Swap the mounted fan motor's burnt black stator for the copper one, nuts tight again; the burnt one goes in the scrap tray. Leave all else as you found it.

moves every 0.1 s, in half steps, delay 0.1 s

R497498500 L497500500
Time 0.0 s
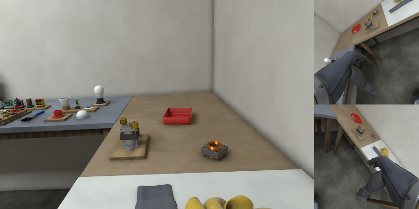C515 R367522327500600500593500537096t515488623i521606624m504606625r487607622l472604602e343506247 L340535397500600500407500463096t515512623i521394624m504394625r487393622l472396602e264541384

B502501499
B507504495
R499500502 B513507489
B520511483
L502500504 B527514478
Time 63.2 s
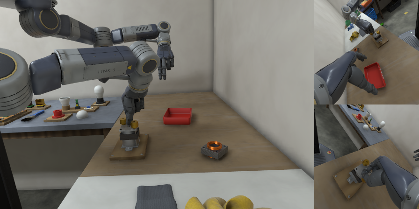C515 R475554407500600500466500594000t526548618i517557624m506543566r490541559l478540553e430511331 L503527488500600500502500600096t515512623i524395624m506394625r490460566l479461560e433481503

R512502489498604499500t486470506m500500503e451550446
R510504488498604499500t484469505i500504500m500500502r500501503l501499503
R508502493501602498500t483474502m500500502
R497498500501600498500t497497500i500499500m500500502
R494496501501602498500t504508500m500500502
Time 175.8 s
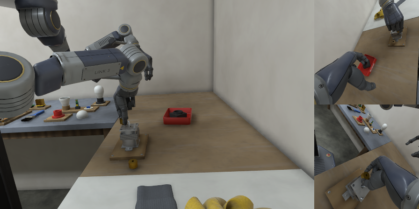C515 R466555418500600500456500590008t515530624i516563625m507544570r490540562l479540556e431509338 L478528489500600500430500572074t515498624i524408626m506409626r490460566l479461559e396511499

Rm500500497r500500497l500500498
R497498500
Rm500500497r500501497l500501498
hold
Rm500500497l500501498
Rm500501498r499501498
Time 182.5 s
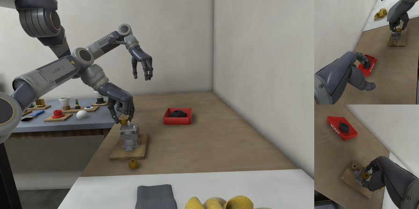C515 R466555418499600499596501530015t512526624i517568625m507545563r490543556l478542551e415526337 L478527489500600500430500572074t515498624i524408626m506409626r490460566l479461559e396511499

R497500500503394500500t503506500i498497500m499499511r500497511l501497509
R497498500502398501500t502505500r500498509
R498496499502420501500t501505500i499496500e534468476
R501496498503462500500t500499500i500495500m500500502r500500501
Ri500495500
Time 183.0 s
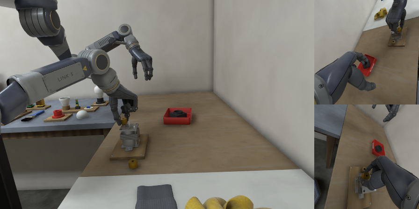C515 R466555418500600500540500592011t516528625i515566626m506544574r490540566l479539560e419522328 L478528489500600500430500572074t515498624i524408626m506409626r490460566l479461559e396511499

R498500499500504500500t499508498i501494498m500500499l500500499
R498500499500508500500t500518495i502487495m500500497r500500497l500500497
R497500498500510500500t501519495i502486495l501500497
R498498499500520500500t501511497i501493498m500500497r500500497
R498498499500542500500m500500497r500500497l501501497
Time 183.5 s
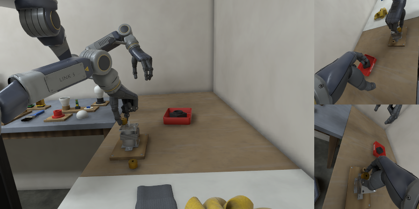C515 R466555418500600500545500589009t515529624i515563625m506544572r490540563l479539557e418523328 L478528489500600500430500572074t515498624i524408626m506409626r490460566l479461559e396511499

R498498499500556500500m500500497
R497498500500560500500m500500497r500500497
R498498499500562500500i501492498m500500497r500500497l500500498
R498498499500562500500t503511497i501491497m500500497l500500498
R498498499498550499500t504510498i501492498m500500497r500501497l500500498
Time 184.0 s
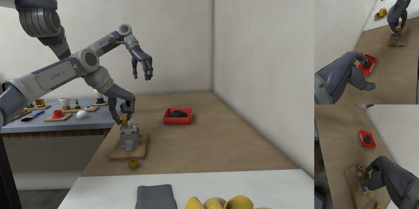C515 R466555418499600500585500553009t514529624i515564625m506544567r490540559l479540554e414527335 L478528489500600500430500572074t515498624i524408626m506409626r490460566l479461559e396511499

R498498499500526497500m500500497l500501498
hold
R496498499500500500500i501493498m500501498r500501499
hold
hold
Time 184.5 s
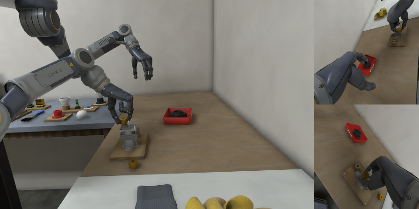C515 R466555418500600500593500538009t515530624i516564625m506545563r490541557l478541551e414527337 L478528489500600500430500572074t515498624i524408626m506409626r490460566l479461559e396511499

Ri501492498r499501499l500501499
hold
R498498499
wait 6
R497498500500504500500
R497498500500510500500
R498498499500526500500e509494515
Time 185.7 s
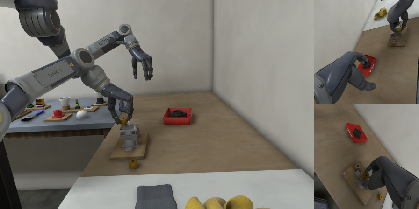C515 R466555418500600500593500536010t515530624i516564625m506545563r490542556l478542551e414527338 L478528489500600500430500572074t515498624i524408626m506409626r490460566l479461559e396511499

R498498499500542500500t504512497i501490497r500501500
R498498499500548500500t504510498i501492498
R497498500500550500500
R497498500498550499500t504512496i501490497
R498498499498548499500t504514495i502487496
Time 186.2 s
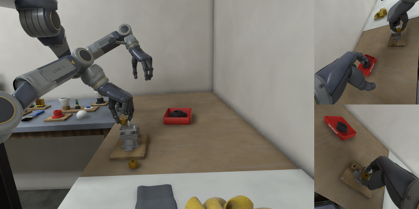C515 R466555418499600500600501496009t515530625i516564625m506545563r490543556l478542551e416525347 L478528489500600500430500572074t515498624i524408626m506409626r490460566l479461559e396511499

R498498499500530500500t504516495i502485495
Rt504514496i502488496
Rt504511497i501490497
Rt504513496i502488496
Rt504516496i502486496
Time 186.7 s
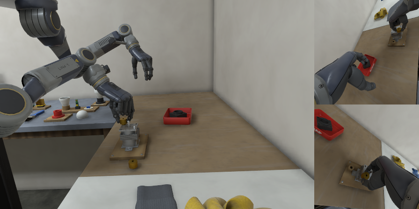C515 R466555418500600500598500478009t516530624i516564625m506545563r490543556l478542551e416524351 L478528489500600500430500572074t515498624i524408626m506409626r490460566l479461559e396511499

Rt502511497i501490497
R498496499t501503499i500498499
Rt500499500i500501500
R497494498t500497500i500502500
R497486498t500497500i500503500
R497468498t500494500i500505500m500500501r500500501l500500501
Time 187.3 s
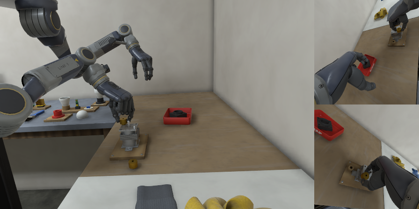C515 R466553418500600500598500478013t515527624i515566625m506545563r490543556l478542551e417523351 L478528489500600500430500572074t515498624i524408626m506409626r490460566l479461559e396511499

R498456496500498500500i500506500m500499504r500499504l500499503
R501460486500492500500t500493500i500506500m500500506r500499503
R506472474500484500500i500504500m500500506r500498506l501498505e508498471
R508486461500472500500i500503500m500500506r500499504e502506450
R512498453500466500500m500499505r500500504l500500503
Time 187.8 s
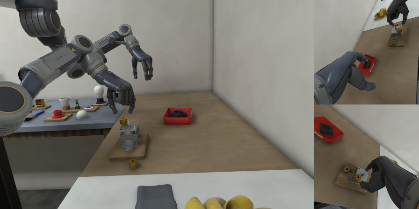C515 R468545412500600500600500491024t515520624i515574625m506544570r490541562l478540556e418523345 L478528490500600500430500572074t515498624i524408626m506409626r490460566l479461559e396511499

R512504450500464500500m500499504r500500502l500500502
R513502449500464500500r500500502
R513502449500464500500
R512502450500464500500r500500502l501500501
R513502449500464500500
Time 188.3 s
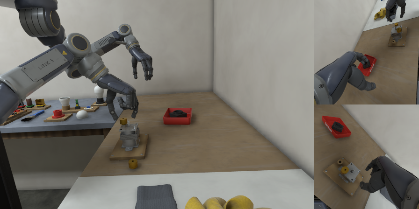C515 R472546399500600500597500526025t515519624i515575625m506543574r490541565l478540558e412528329 L478528489500600500430500572074t515498624i524408626m506409626r490460566l479461559e396511499

R514502450500462500500r500499501
R514502450500462500500l500499501
R512504450500464500500
R511506455500464500500
R508514461500466500500
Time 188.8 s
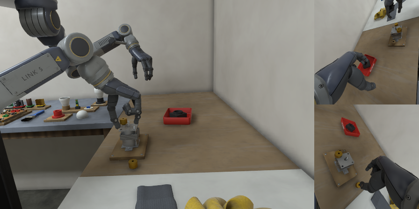C515 R476547385500600500582500558025t515519624i515575625m506543574r490540566l478539559e407529318 L478528489500600500430500572074t515498624i524408626m506409626r490460566l479461559e396511499

R510532462500474500500e484502475
R508554468500482500500e477508481
R502570481
R498570493
R496552499
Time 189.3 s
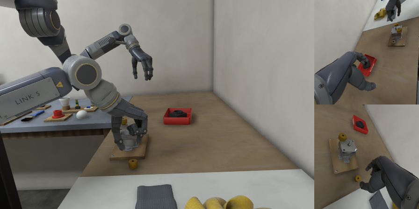C515 R477562379499600500573501569025t515519624i515575625m506543574r490540566l478539559e400532316 L478528489500600500430500572074t515498624i524408626m506409626r490460566l479461559e396511499

R497530500
R498516499
hold
hold
R498516499t500501500i500499500
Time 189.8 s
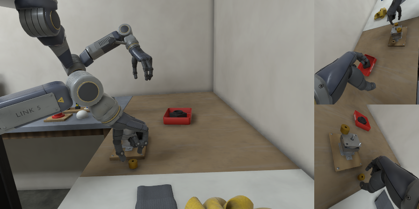C515 R478567379500600500573500569025t515519624i515575625m506543574r490540566l478539559e398533317 L478528489500600500430500572074t515498624i524408626m506409626r490460566l479461559e396511499

R498532499t500503500i500498500
R497536498t500510499i500492499m500500499r500500498l501500499
R497530498501498498500t500502500i500499500m500500501r500500501l501500500
R498516499t501509499i501491499m500500499r500500499l500500499
Rt500497501i500502501m500500501r500500501l500500501
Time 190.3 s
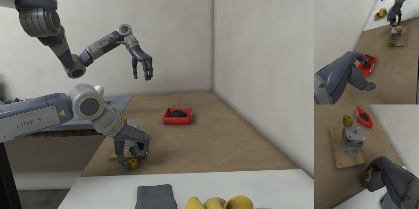C515 R478575379500600500572500569016t515525624i516570625m506543574r490540566l479539559e396534318 L478528489500600500430500572074t515498624i524408626m506409626r490460566l479461559e396511499

hold
Rt499501501i499499501
Rt499505500i499495500
Rt500507500
Rt500506500i500494500
